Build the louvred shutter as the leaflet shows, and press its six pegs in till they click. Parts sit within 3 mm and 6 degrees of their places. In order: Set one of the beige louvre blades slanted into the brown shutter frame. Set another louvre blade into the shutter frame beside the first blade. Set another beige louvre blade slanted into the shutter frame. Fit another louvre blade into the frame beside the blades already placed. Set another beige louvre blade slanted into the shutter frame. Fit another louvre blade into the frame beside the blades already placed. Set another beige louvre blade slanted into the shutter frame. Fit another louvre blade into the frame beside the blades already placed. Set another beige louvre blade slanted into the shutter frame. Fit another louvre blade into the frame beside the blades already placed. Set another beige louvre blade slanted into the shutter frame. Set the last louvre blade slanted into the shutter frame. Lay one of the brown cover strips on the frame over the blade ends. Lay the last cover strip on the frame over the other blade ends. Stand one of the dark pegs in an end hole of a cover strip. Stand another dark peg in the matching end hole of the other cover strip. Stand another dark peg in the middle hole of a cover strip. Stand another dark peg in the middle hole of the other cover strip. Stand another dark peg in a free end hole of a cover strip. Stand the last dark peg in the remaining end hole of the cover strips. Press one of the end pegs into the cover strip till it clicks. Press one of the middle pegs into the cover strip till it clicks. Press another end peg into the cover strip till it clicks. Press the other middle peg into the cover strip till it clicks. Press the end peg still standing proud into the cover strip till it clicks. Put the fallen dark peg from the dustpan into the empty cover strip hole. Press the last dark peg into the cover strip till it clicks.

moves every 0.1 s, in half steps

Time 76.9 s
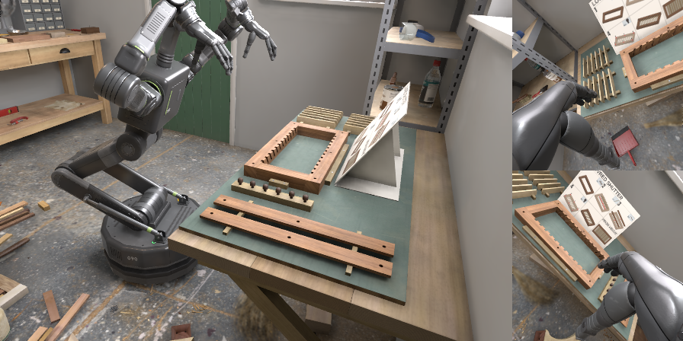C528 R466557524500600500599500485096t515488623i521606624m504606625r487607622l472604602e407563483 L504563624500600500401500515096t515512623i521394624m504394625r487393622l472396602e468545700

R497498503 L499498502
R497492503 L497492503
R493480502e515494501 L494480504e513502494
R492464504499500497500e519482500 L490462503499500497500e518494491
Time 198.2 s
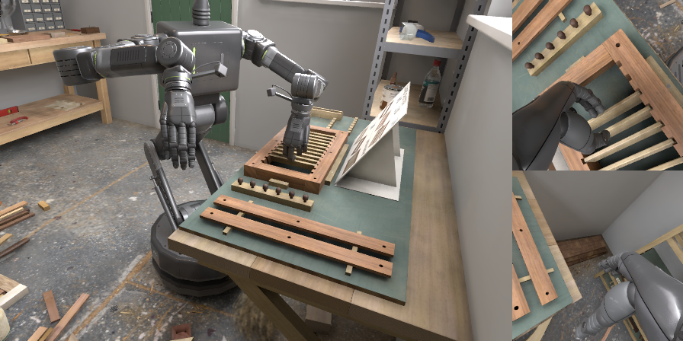C528 R464586432500600500520500402096t515488623i521606624m504606625r487607622l472604602e384550482 L536617512519586548531449580028t515475624i524432625m507432625r490460566l478461560e558580580

L541488614490500505500e563512613
L540494616492500506500
L538496615492502506500
L539496613490502505500
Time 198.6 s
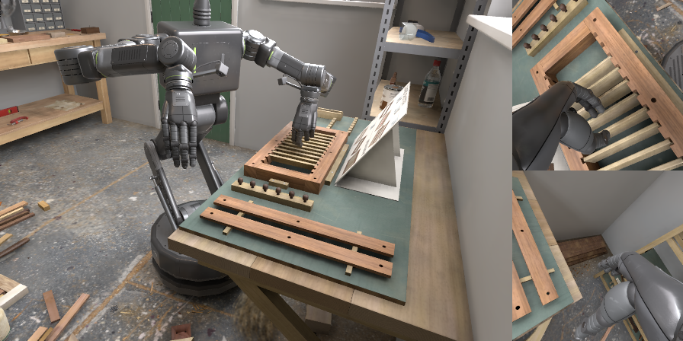C528 R464586432500600500521500402096t515488623i521606624m504606625r487607622l472604602e384550482 L544615532516589542533455583028t515475624i524432625m507432625r490460566l478461560e569582606

L539496613490500505500
L541496614492500506500
L541496614492500506500
L539496613490500505500
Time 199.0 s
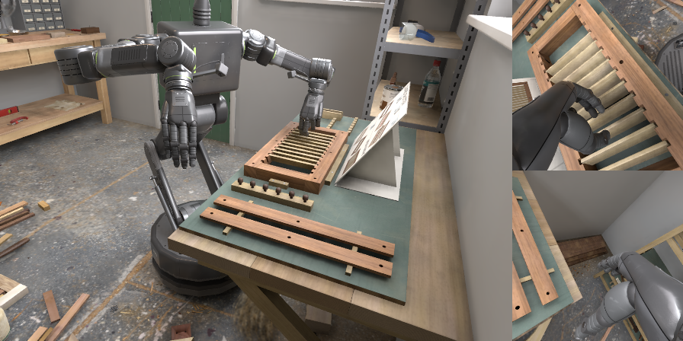C528 R464586432500600500521500402096t515488623i521606624m504606625r487607622l472604602e384550482 L552615555514593535535463586028t515475624i524432625m507432625r490460566l478461560e573578635

L539496613490500503500
L538496615490500503500
L539496613490502505500
L539494613492502506500
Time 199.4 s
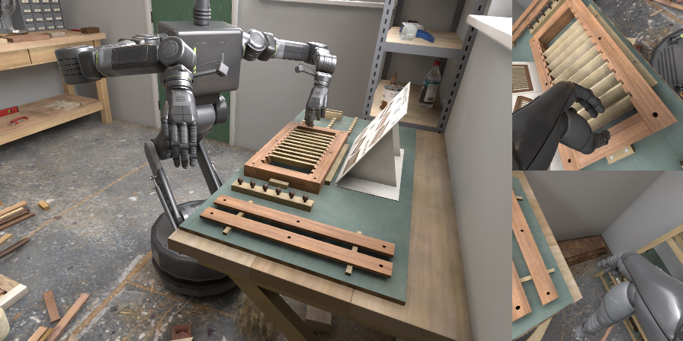C528 R464586433500600500521500402096t515488623i521606624m504606625r487607622l472604602e384550482 L561614581511596526537471588028t515475624i524432625m507432625r490460566l478461560e567560666

L542494612490500505500e431358595
L542494612490498505500e425376576
L542494612490498503500
L541494614490500503500
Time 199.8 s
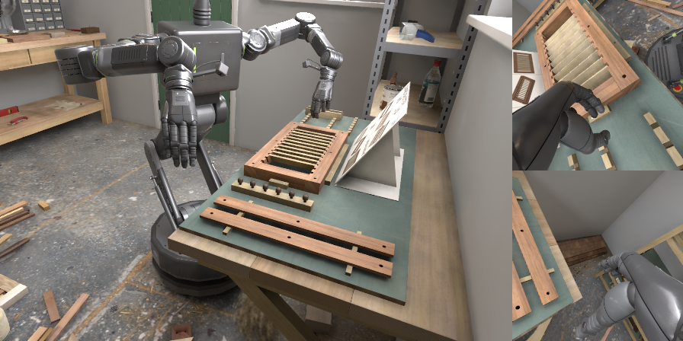C528 R464586433500600500520500402096t515488623i521606624m504606625r487607622l472604602e384550482 L570614604508598520537479590028t515475624i524432625m507432625r490460566l478461560e553534683

L539496613490502505500
L539496613490502505500
L539496613490502505500
L538498611490502505500
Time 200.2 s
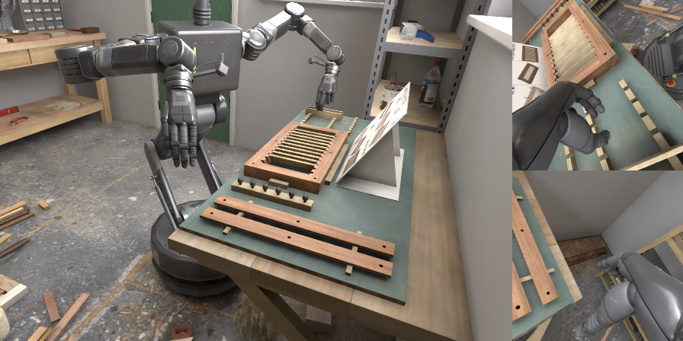C528 R464586433500600500521500402096t515488623i521606624m504606625r487607622l472604602e385550482 L578613628504599512538487592028t515475624i524432625m507432625r490460566l478461560e540528691

L536504604490502503500
L525520574495502502500
L514532539497502501500
L504526512
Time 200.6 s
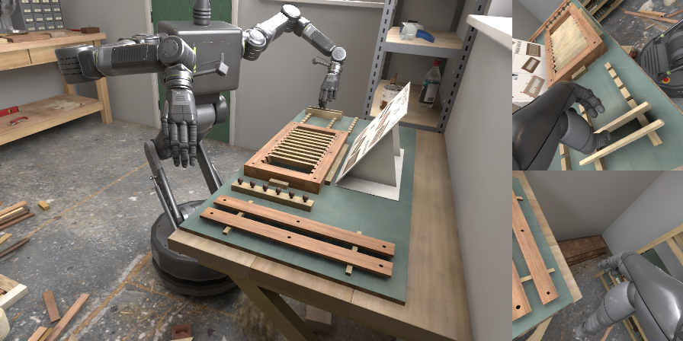C528 R464586433500600500521500402096t515488623i521606624m504606625r487607622l472604602e385550482 L583616643502600507539493592028t515475624i524432625m507432625r490460566l478461560e537531694

hold
hold
hold
hold
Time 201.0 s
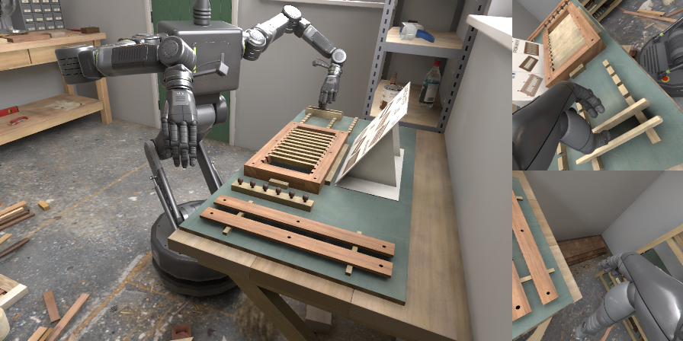C528 R464586433500600500521500402096t515488623i521606624m504606625r487607622l472604602e385550482 L584618644502600507539493592028t515475624i524432625m507432625r490460566l478461560e537531694

hold
L499498496
hold
hold
hold
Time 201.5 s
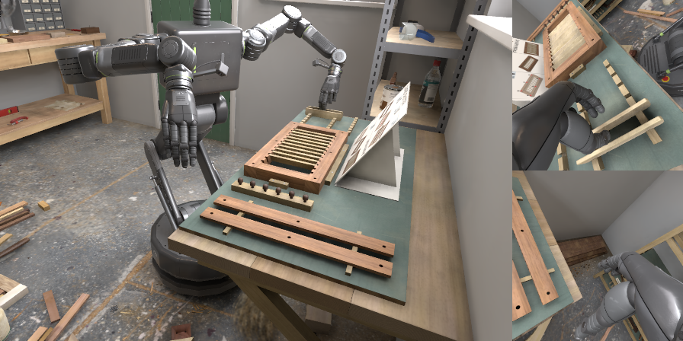C528 R464586433500600500521500402096t515488623i521606624m504606625r487607622l472604602e385550482 L584618643502600507539493592028t515475624i524432625m507432625r490460566l478461560e538531694

L498510499t500495500i500504500m500505500
L498524499
L501530498i500505500m500506500
L501526498t500496500i500505500m500506500
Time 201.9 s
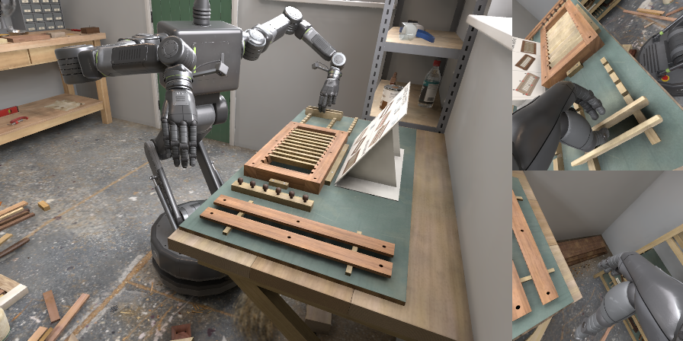C528 R464586433500600500521500402096t515488623i521606624m504606625r487607622l472604602e385550482 L584623643502600507540493592019t515471624i524436625m507437626r490460566l478461560e539533693

L500516500t500496500i500505500m500506500
Li500505500m500506500
Lt500496500i500505500m500506500
L499498497t500496500i500505500m500506500
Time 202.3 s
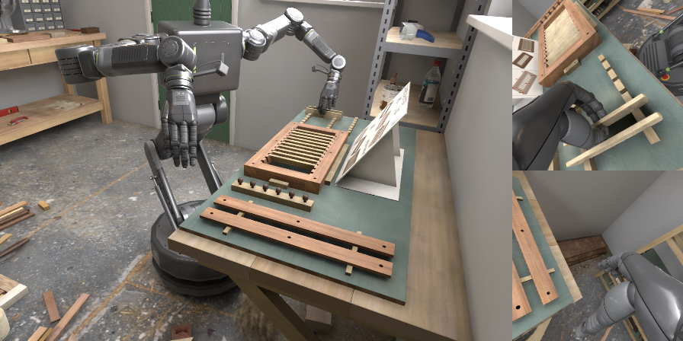C528 R464586433500600500521500402096t515488623i521606624m504606625r487607622l472604602e385550482 L584625643502600507539493592008t515467624i524442625m507444626r490460566l478461560e540534693

Lt500496500i500505500m500505499
Lt500501500i500505500m500501499
Lt500492498i499503499m499505498
Lt503475490i497510495m498513493r500500498l501499498
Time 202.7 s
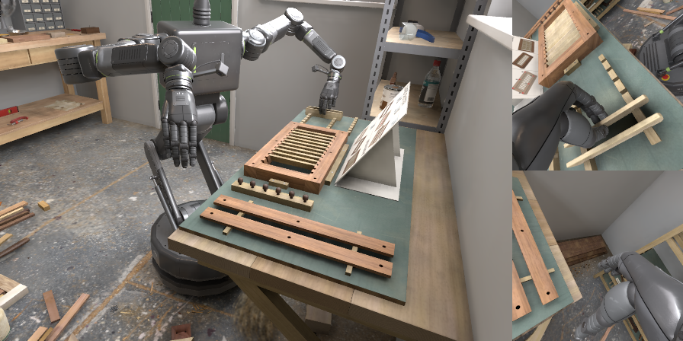C528 R464586433500600500521500402096t515488623i521606624m504606625r487607622l472604602e385550482 L584625643502600507539493592005t515467625i524446626m507446626r490460566l478461560e540534693

Lt505460479i496517491m498520488r500500497
L498494499t506458475i495520489m498522486r500500497l501500497
L500472500i498521489m499523485r500500497l500500498
L499448497t507460476r500500497l500500498
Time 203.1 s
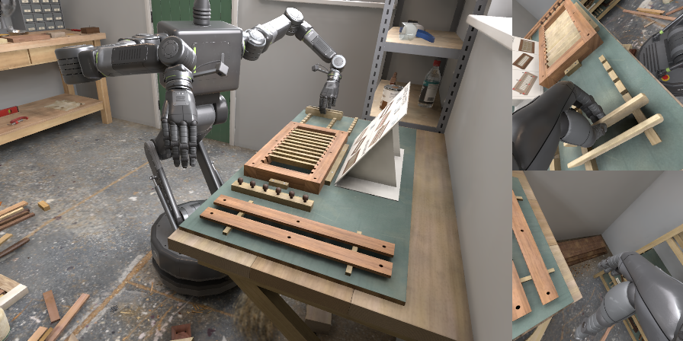C528 R464586433500600500520500402096t515488623i521606624m504606625r487607622l472604602e384550482 L584623643502600506540493592000t515462623i522447625m506447626r490460563l479461557e539533693

L491430478503498499500i496520489r500500497l500500498
L479430450503500497500r500500497l501499498
L470452422506500496500
L464480403508500496500t504461477i495520490r500499497l500499498
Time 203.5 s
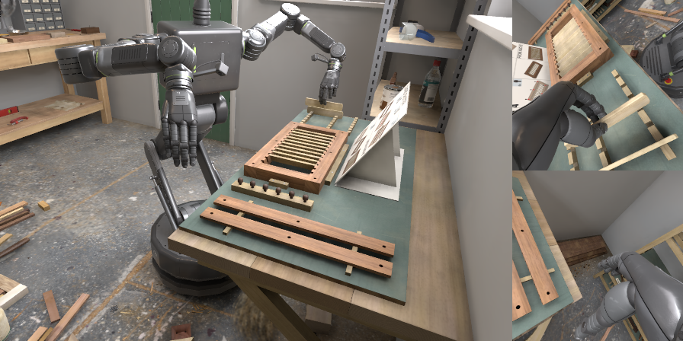C528 R464586433500600500521500402096t515488623i521606624m504606625r487607622l472604602e385550482 L580611634504599509539490591000t516462623i524447625m506447626r490460559l479460554e537528694

L461496393508500496500
L460498391508502494500
L459498393508502494500r499499499l500499498
L460498391508500494500e562522456
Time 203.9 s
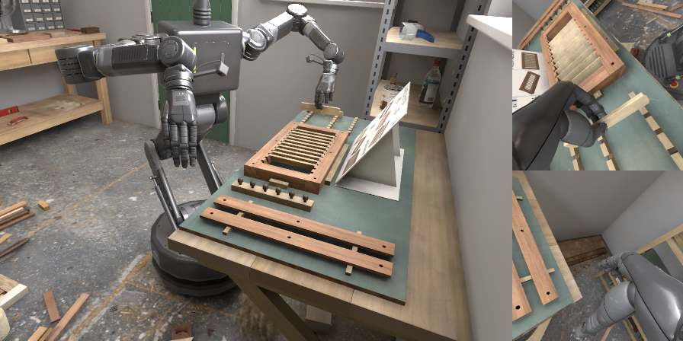C528 R464586433500600500520500402096t515488623i521606624m504606625r487607622l472604602e385550482 L572610612508598516540482590000t516462623i523447625m506447626r490459557l478459552e546529687

L461498393508500496500
L459498393508500496500r500499499
L459498393506500494500
L459498393506500494500
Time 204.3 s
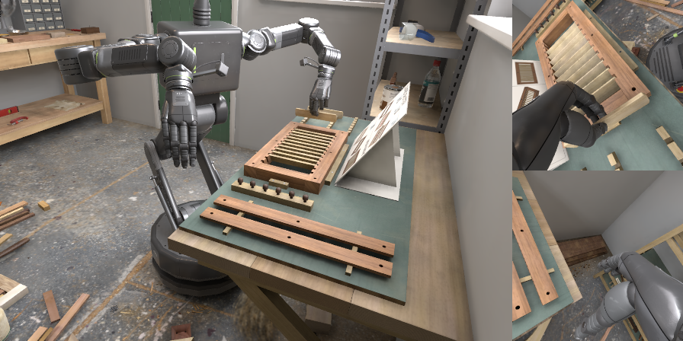C528 R464586433500600500520500402096t515488623i521606624m504606625r487607622l472604602e385550482 L564610590512597522540476588000t516462623i523447625m506447626r490458556l478458551e561544676

L461498391508500494500
L461498391508500494500e549652365
L460496391508500494500
L457496392508500494500
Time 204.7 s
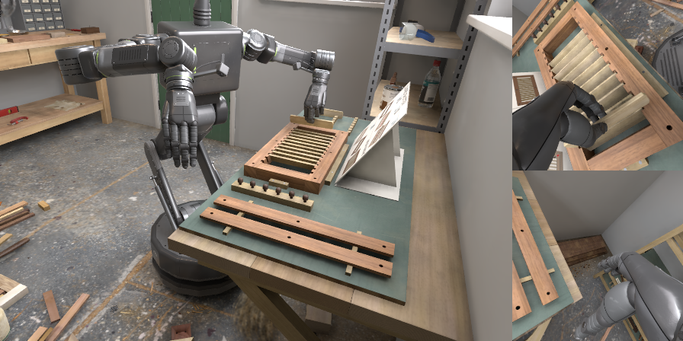C528 R464586432500600500521500402096t515488623i521606624m504606625r487607622l472604602e385550482 L557610568515595527538469587000t516462623i523447625m506447626r490458556l478458551e571575649

L456498394508500494500
L456498394506502494500
L458498395506502494500
L458498396508502494500
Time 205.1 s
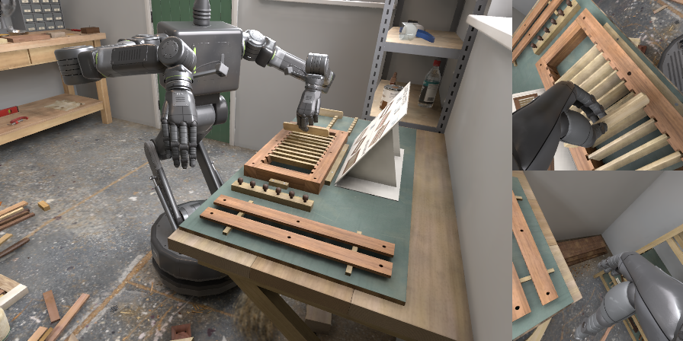C528 R464586432500600500521500402096t515488623i521606624m504606625r487607622l472604602e384550482 L548610546519593533538462585000t516462623i523447625m506447626r490458556l478458551e571584618

L458498396508502494500
L458498395506502494500
L460498395506500494500
L460498395506500494500
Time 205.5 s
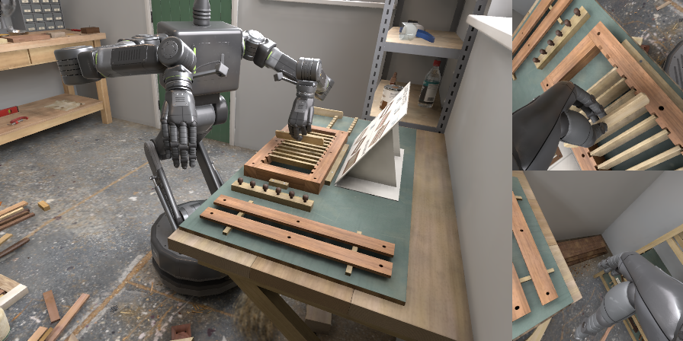C528 R464586432500600500521500402096t515488623i521606624m504606625r487607622l472604602e384550482 L540610524523589539536455582000t516462623i523447625m506447626r490458556l478458551e564583592

L459498397506502496500
L459498397506502496500
L461500398508502496500t503461477e436444404
L466504403506502496500e431442413
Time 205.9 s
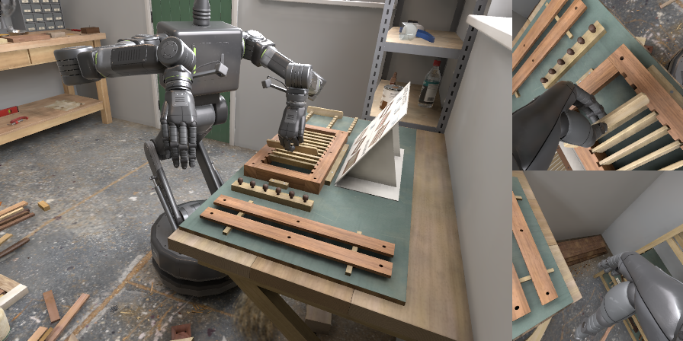C528 R464586432500600500520500402096t515488623i521606624m504606625r487607622l472604602e384550482 L531610502526586544536449578000t516462623i523447625m506447626r490458556l478458551e551575570

L481514438504500495500e449470446
L494526475e474500478
L505522498
hold
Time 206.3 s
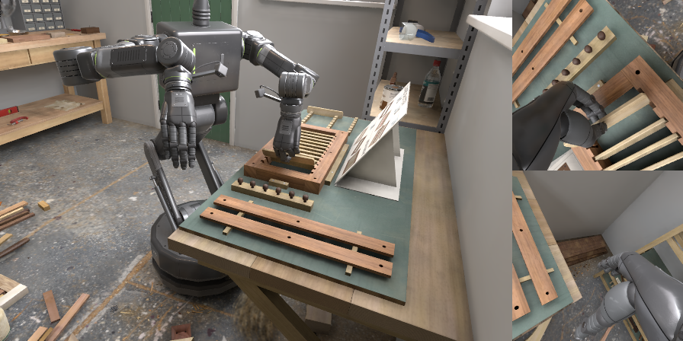C528 R464586432500600500520500402096t515488623i521606624m504606625r487607622l472604602e384550482 L529614493528584547534446577000t515462623i523447625m506447626r490458556l478458551e544572563

hold
hold
hold
hold
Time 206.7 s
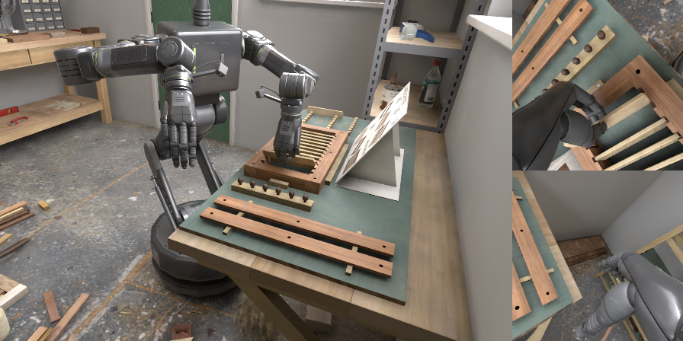C528 R464586432500600500521500402096t515488623i521606624m504606625r487607622l472604602e384550482 L529614493528584546534446577000t515462623i523447625m506447626r490458556l478458551e544572563

hold
L502498505
L502498507
hold
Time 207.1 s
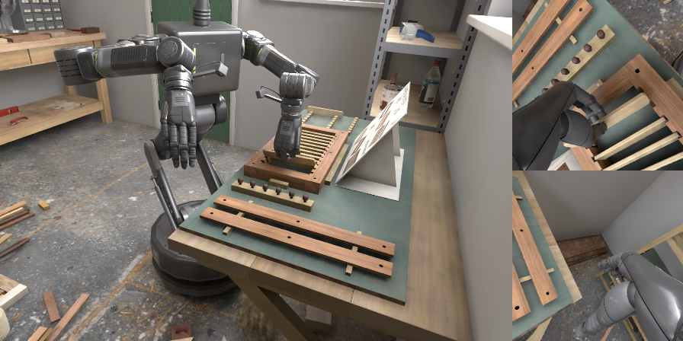C528 R464586432500600500520500402096t515488623i521606624m504606625r487607622l472604602e384550482 L529614494528584546534447577000t515462623i523447625m506447626r490458556l478458551e544572563

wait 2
Lt503462478r500499500
L501500503503500499500
L501502503
L501502504503500499500
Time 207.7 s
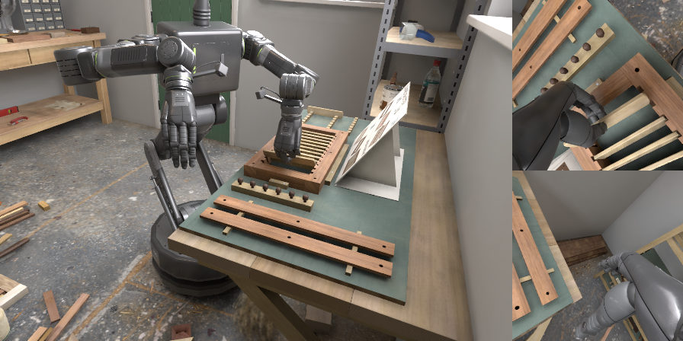C528 R464586432500600500521500402096t515488623i521606624m504606625r487607622l472604602e384550482 L529615494528583547534445576000t515462623i523447625m506447626r490457556l478458551e544572563

L502506507
L502512511
L506516515
L506516515
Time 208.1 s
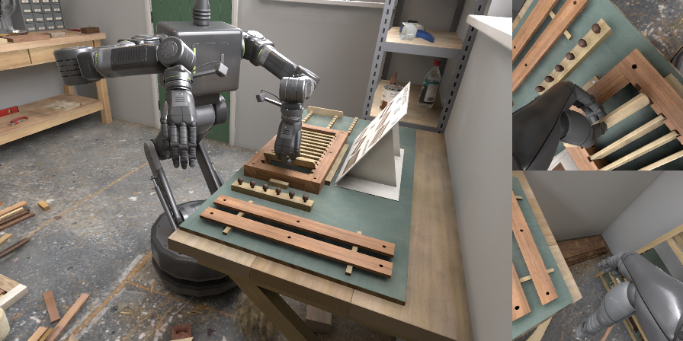C528 R464586432500600500521500402096t515488623i521606624m504606625r487607622l472604602e384550482 L530618496529583548534445576000t515462623i523447625m506447626r490457556l478458551e545574564

L502512513499498502500
L499506510501498503500
L502506507502496505500
L506508508504494508500
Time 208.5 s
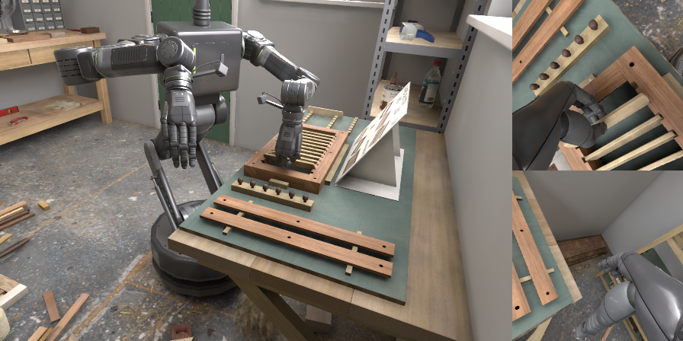C528 R464586432500600500521500402096t515488623i521606624m504606625r487607622l472604602e384550482 L530620497525583549534445576000t515462623i523447625m506447626r490457556l478458551e546575566

L507510511502494507500
L507512511502496505500
L506508508
hold
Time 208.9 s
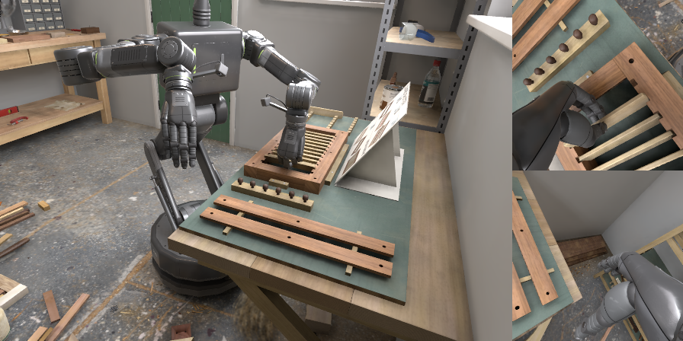C528 R464586432500600500521500402096t515488623i521606624m504606625r487607622l472604602e384550482 L531622499521583551533445576000t515462623i523447625m506447626r490457556l478458551e546577567

hold
hold
Lt500479491i498510495m499512493
Lt500499500i500501500m500501500
Lt500501500i500499500m500499500
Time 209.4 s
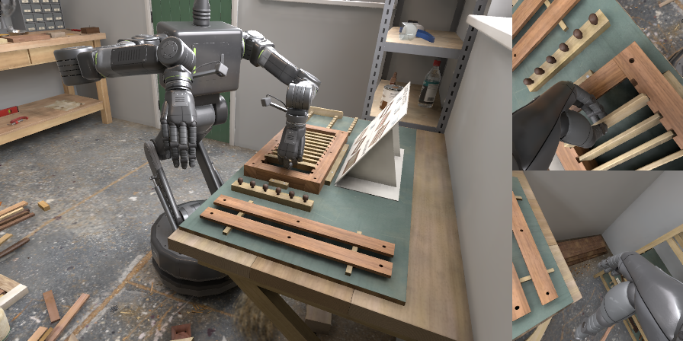C528 R464586432500600500520500402096t515488623i521606624m504606625r487607622l472604602e384550482 L532622499521583551533445576002t515464624i524447625m507447626r490457556l478458551e546577567

Lt500501500i500498500m499498500
Lt500500499i500498499m500497499
Lt500501499i500497500m500496500
Lt500507500i500491501m500487500r500502503l500501503
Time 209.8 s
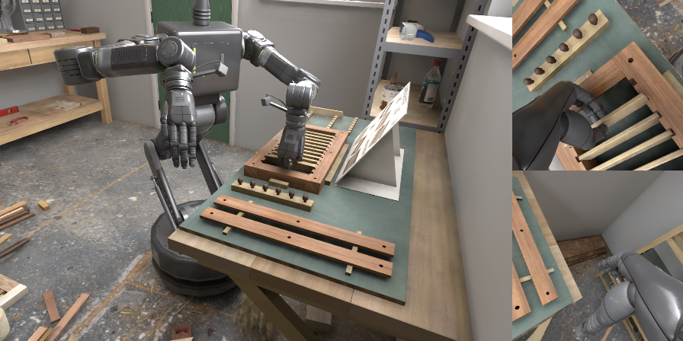C528 R464586432500600500521500402096t515488623i521606624m504606625r487607622l472604602e384550482 L532622499522584551534445576007t515466623i524443625m507445625r490457556l478458551e547577567

Lt500511500i500488500m500482499r500501503
Lt500508501i500491500m499480499r500502507l501502506
Li500495500m499479501r500501505
Lm499478502r500500504l500500503
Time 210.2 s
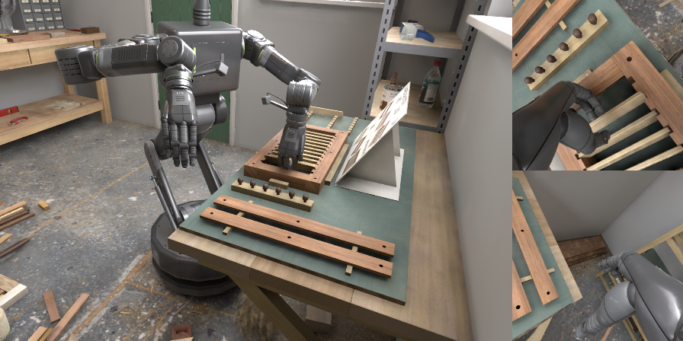C528 R464586433500600500521500402096t515488623i521606624m504606625r487607622l472604602e385550482 L532621500521584550534445577024t515475624i524432625m506441621r490459563l479461557e547577567

L498506495502500501500m499477503r500500502l500500502
Lm500476504r500500502l500500502
Lm500475505
L494496487m500473506r500501501
L489476477m500472506r500501501
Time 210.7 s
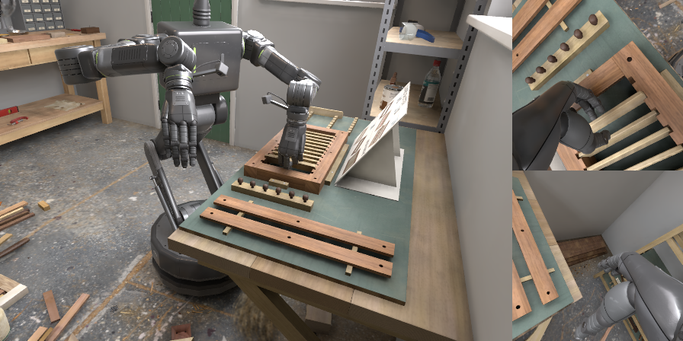C528 R464586433500600500521500402096t515488623i521606624m504606625r487607622l472604602e385550482 L532620499521584550534446577026t515475624i524432625m506437622r490459565l478460559e547577567

L494462492500500500500m500473505
L509460535495500502500m500478503e541484533
L528466579492500504500m501492501e578492574
L537478606492500504500m501512500e583506597
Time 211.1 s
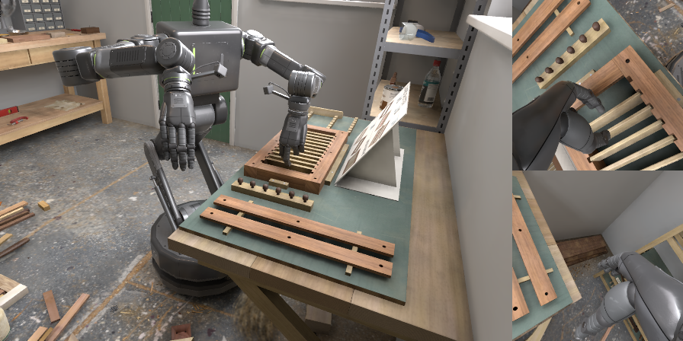C528 R464586431500600500520500402096t515488623i521606624m504606625r487607622l472604602e384550482 L533613504520586547534449579039t515475624i524432625m506410627r490460566l478460559e554574573

L540492616492500504500m500519499e573520606
L541496614492500506500m500518498e563520613
L540498611492500506500
L540498611492500504500
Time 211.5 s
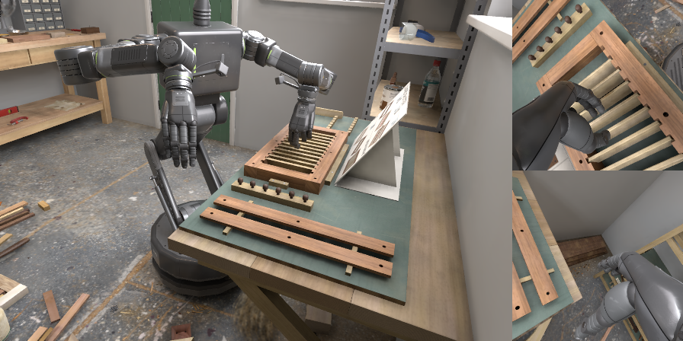C528 R464586432500600500521500402096t515488623i521606624m504606625r487607622l472604602e384550482 L542612527518589541536455582029t515475624i524432625m506430626r490460566l478460559e568577596

L540498611492500504500
L540498611492500506500
L540498611492500506500
L540498611492500504500
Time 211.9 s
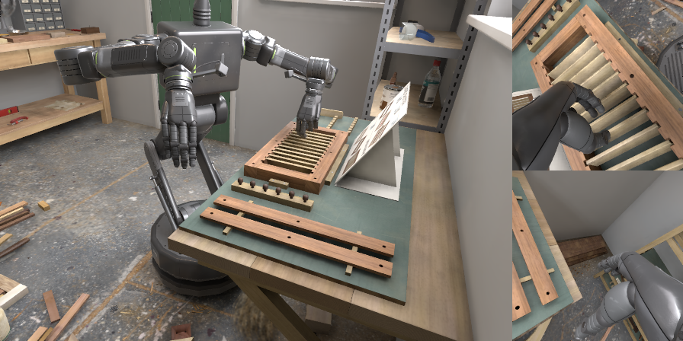C528 R464586432500600500521500402096t515488623i521606624m504606625r487607622l472604602e384550482 L549613546515592536537461584028t515475624i524432625m506431625r490460566l478460559e574577623

L540498611492498504500
L539498609492498504500
L539498609492500504500
L539498609490500503500
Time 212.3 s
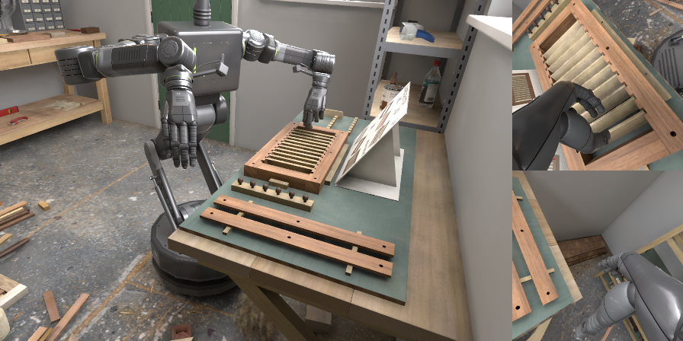C528 R464586432500600500521500402096t515488623i521606624m504606625r487607622l472604602e384550482 L558613572513595530538468587028t515475624i524432625m506431625r490460566l478460559e572568653

L540498609490500505500
L540498609492500506500
L540498611492500504500e429384594
L538498611492500504500e424398578
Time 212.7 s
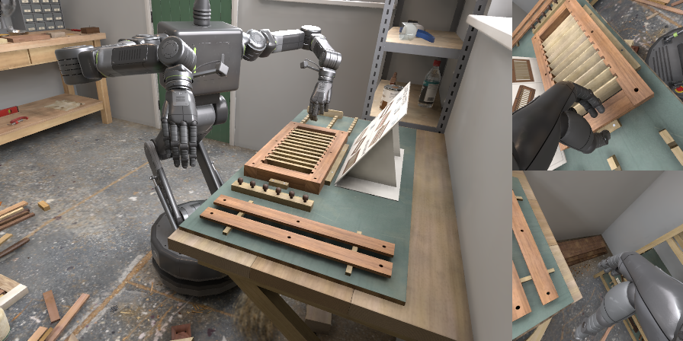C528 R464586433500600500520500402096t515488623i521606624m504606625r487607622l472604602e385550482 L566613594510597523539475589028t515475624i524432625m506431625r490460566l478460559e560545677

L540498609490500503500e425420563
L540498609490500503500e429442554
L540498609492500504500
L539498609492500504500
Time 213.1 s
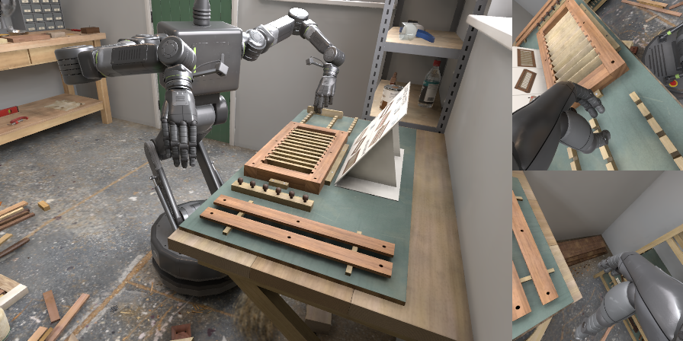C528 R464586433500600500521500402096t515488623i521606624m504606625r487607622l472604602e385550482 L575613616507598517539482590028t515475624i524432625m506431625r490460566l478460559e545532689

L539498609492500504500
L539500609492500504500
L539500607492502504500
L539502607492502504500
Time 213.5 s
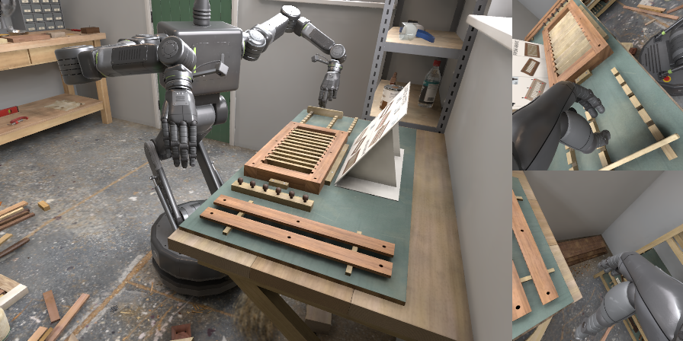C528 R464586433500600500521500402096t515488623i521606624m504606625r487607622l472604602e385550482 L583613639504599510539489591028t515475624i524432625m506431625r490460566l478460559e536531694

L530514584492500504500
L518530553
L507532522
hold
